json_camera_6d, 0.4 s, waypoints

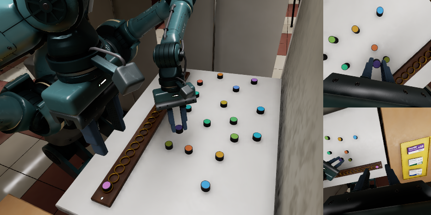R -85 45 361, 12 76 63, -40 62 -67, 44. L 50 55 650, 16 90 41, -98 21 -7, 22. Base. Camera 532, -12 -76 -63
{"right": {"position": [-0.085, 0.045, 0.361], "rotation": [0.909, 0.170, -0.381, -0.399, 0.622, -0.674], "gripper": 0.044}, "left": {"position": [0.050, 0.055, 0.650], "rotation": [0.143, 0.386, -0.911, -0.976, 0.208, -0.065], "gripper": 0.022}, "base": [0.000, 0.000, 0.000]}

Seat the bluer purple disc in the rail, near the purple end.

{"right": {"position": [-0.085, 0.045, 0.361], "rotation": [0.909, 0.169, -0.381, -0.399, 0.622, -0.674], "gripper": 0.044}, "left": {"position": [-0.079, 0.113, 0.606], "rotation": [-0.232, 0.418, -0.878, -0.971, -0.047, 0.234], "gripper": 0.015}, "base": [0.000, 0.000, 0.000]}
